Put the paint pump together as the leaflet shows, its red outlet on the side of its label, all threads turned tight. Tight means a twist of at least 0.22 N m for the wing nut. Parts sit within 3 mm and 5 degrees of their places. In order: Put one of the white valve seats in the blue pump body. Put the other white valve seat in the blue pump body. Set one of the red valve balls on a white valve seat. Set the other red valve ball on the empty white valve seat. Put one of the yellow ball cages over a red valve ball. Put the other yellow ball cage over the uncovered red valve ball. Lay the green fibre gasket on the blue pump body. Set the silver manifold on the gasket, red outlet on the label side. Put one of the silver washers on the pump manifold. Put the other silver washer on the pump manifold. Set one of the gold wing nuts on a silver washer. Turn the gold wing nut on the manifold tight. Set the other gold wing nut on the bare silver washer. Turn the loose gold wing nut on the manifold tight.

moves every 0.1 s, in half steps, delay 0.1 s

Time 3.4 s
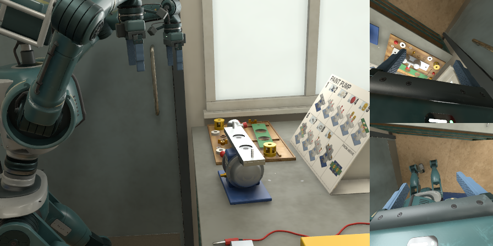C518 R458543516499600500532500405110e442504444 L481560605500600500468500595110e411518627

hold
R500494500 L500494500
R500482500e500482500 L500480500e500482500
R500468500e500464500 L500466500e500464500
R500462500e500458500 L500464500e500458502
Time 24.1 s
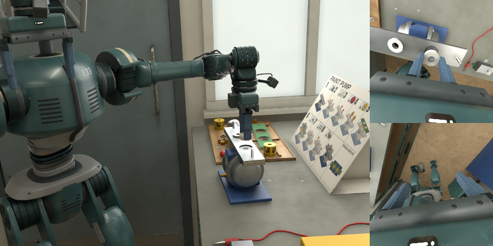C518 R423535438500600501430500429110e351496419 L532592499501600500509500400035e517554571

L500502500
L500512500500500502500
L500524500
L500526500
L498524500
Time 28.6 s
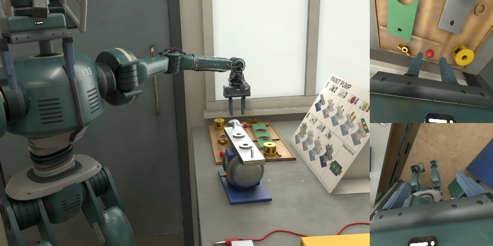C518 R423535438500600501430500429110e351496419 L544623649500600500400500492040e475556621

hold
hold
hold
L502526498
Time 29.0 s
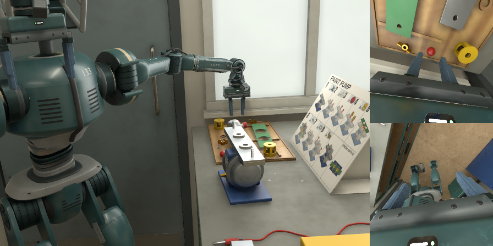C518 R423535437500600501430500429110e351496419 L545624650500600500400500492040e477556620

L504550498
L504552500
L502540500
L500522500
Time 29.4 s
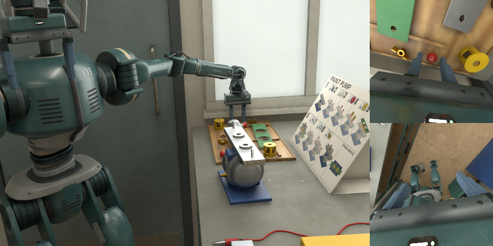C518 R423535438500600501430500429110e351496419 L545633650500600500400500492040e479558619

hold
hold
L500500500500500500479
hold
hold
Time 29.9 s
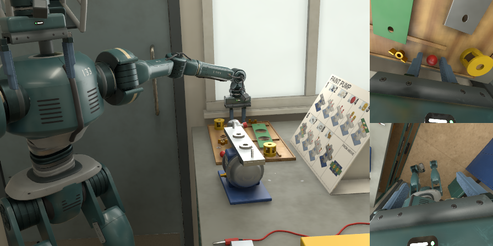C518 R423535437500600501430500429110e351496419 L545635650500600500400500492039e480559618

hold
hold
L500500500500500500492
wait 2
L500474500
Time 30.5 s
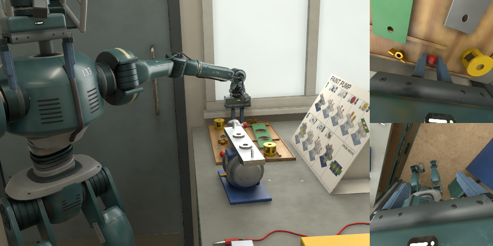C518 R423535438500600501430500429110e351496419 L545635650500600500400500492023e480559618

L500446496
L496422484e472476517
Re500500500 L495408466500502500500e462476520
L492412440500518500500
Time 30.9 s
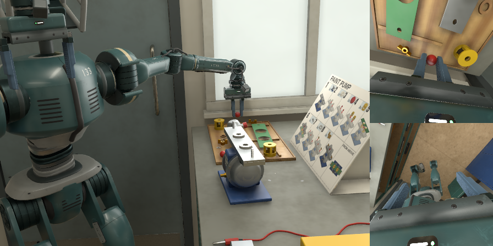C518 R423534438500600501430500429110e351496419 L545622648500600500400500493023e477556621

L490426417500536500500
L488448399498542500500
L487466389498542502500e479496508
L486474383498542502500
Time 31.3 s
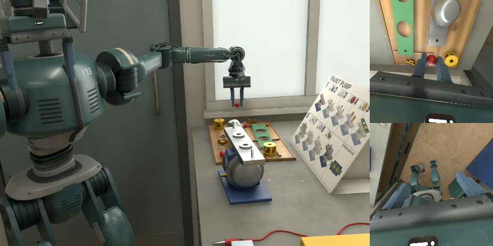C518 R423535437500600501430500429110e351496419 L543607629500600500401500517023e468551624

L486476383498540500500
L484476383498540500500
L486476381498540502500e514502495
L486476381500540502500e529506489
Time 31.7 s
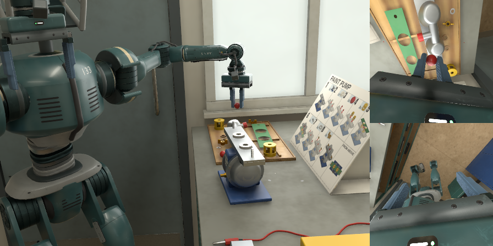C518 R423535437500600501430500429110e351495419 L540602604500600500411500546023e467550625

L486476383500540502500
L486474385498540500500
L486476385498542500500
L486476385498540500500
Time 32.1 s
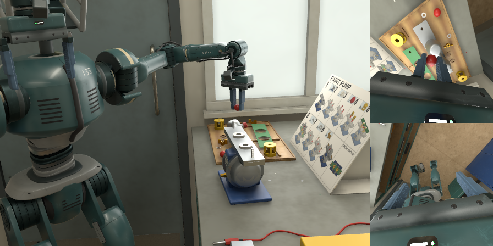C518 R423534438500600501430500429110e351496419 L537597582500600501426500568023e474550622

L486474385500540502500
L487474387500540502500
L486476385500540500500
L486476385498540500500
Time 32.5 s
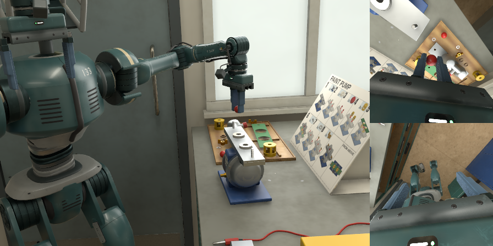C518 R423535438500600501430500429110e351496419 L534591554499600501453499589023e487551614

L487474387500538500500
L487476389500538500500
L488482397500536500500
L490506425498526500500
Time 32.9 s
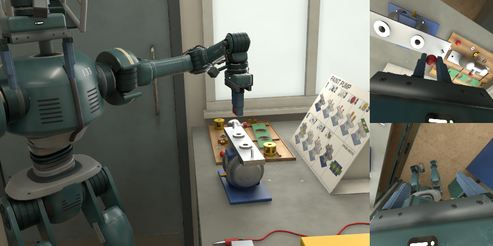C518 R423535437500600501430500429110e351496419 L531586530500600501481499598023e503553598

Re498500500 L496530456498516500500e516500474
L498536484
L500524496
L500514500
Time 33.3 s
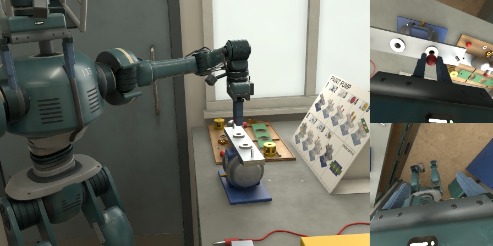C518 R423535438500600501430500429110e351496420 L530590521500600501491499600023e508554590

hold
hold
hold
L502512502
L502526504
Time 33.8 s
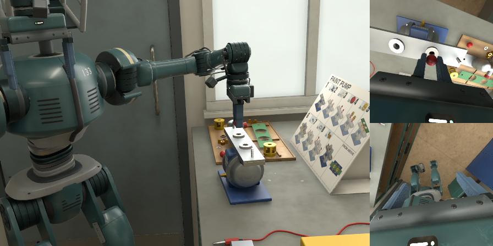C518 R423535438500600501430500429110e351496420 L530592521500600500491500600023e508554591

L502530504
L500524502
L500514500
hold
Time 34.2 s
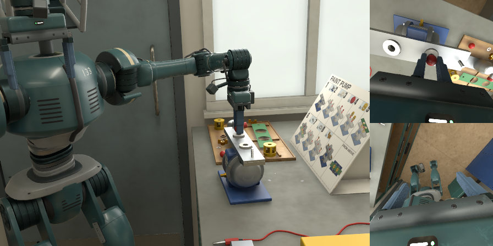C518 R423535438500600501430500429110e351496420 L530597522499600500491500600023e507555592

hold
hold
L500500500500500500511
hold
hold
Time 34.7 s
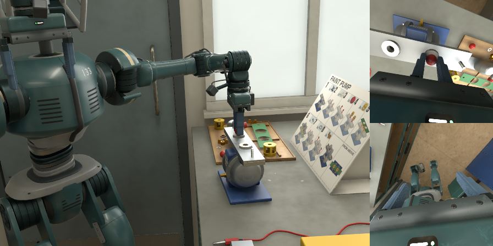C518 R423535438500600501430500429110e351496420 L530598522500600500491500600030e507555592

hold
L500486500
L500462500
L496442517500500500505
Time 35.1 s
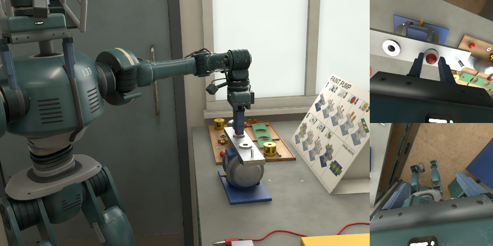C518 R423535438500600501430500429110e351496420 L530596522500600500491500600034e508555592

L490436543
L483456574
L480494597
L479524607500502500500
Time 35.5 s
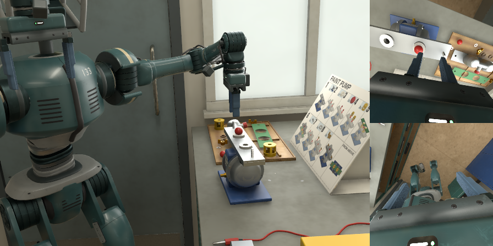C518 R423535437500600501430500429110e351496420 L528585533500600500491500600039e504553598

L479538609
L478552601e405494576
L481568588500500500500e411498559
L486584566
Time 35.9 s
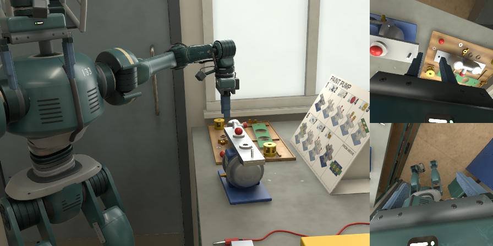C518 R423535438500600501430500429110e351496420 L523595556500600500492500600039e484551616

L492598543
L496594522
L499576510
L500548502
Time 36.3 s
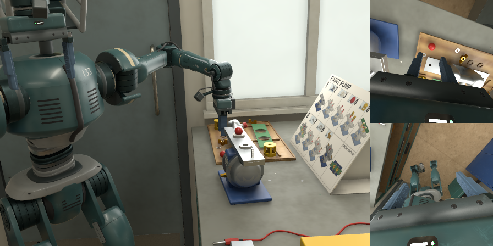C518 R423535437500600501430500429110e351496420 L521615564500600500492500600039e474549622

L500520500
L500504500
hold
hold
L500520498e506508497
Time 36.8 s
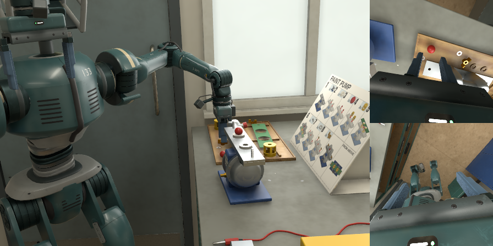C518 R423535437500600501430500429110e351496420 L521619564500600500492500600039e475549621

L500542498
L502556500
L500558500
L500548500
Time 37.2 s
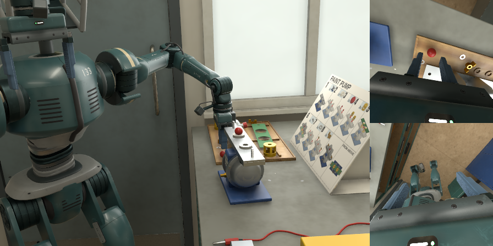C518 R423535438500600501430500429110e351496420 L521627564500600500492500600039e477550620

L500536500
L500520500
hold
hold
